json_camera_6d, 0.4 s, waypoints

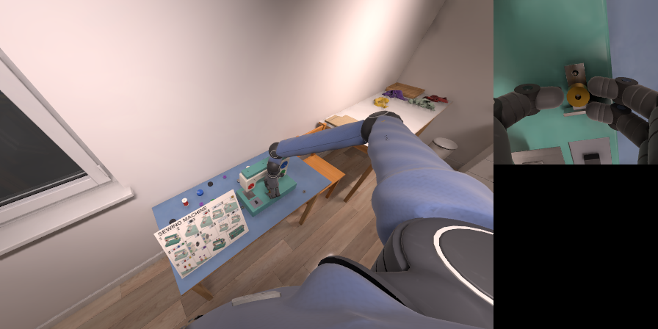R 158 185 1110, 2 69 73, 37 67 -64, 24, tips 0 -24 159, 15 22 160, -15 22 160. Base. Head -20 45. Camera 1745, 0 -70 -71
{"arm": {"position": [0.158, 0.185, 1.110], "rotation": [0.930, -0.282, 0.237, 0.367, 0.671, -0.644], "gripper": 0.024, "thumb": [0.000, -0.024, 0.159], "index": [0.015, 0.022, 0.160], "middle": [-0.015, 0.022, 0.160]}, "base": [0.000, 0.000, 0.000], "head": [-0.349, 0.784]}

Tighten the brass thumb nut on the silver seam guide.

{"arm": {"position": [0.157, 0.185, 1.108], "rotation": [0.473, -0.650, 0.595, 0.881, 0.335, -0.334], "gripper": 0.023, "thumb": [0.000, -0.024, 0.159], "index": [0.015, 0.022, 0.160], "middle": [-0.015, 0.023, 0.160]}, "base": [0.000, 0.000, 0.000], "head": [-0.349, 0.784]}
